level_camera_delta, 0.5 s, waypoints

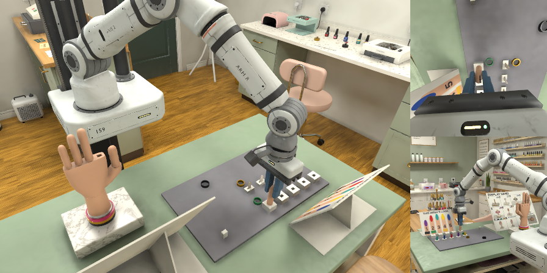R 178 541 517, 0 100 0, -58 0 81, 16. Base. Camera 1478, 0 58 81, 100 0 0

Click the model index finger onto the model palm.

R467403497500500500484 B500500500
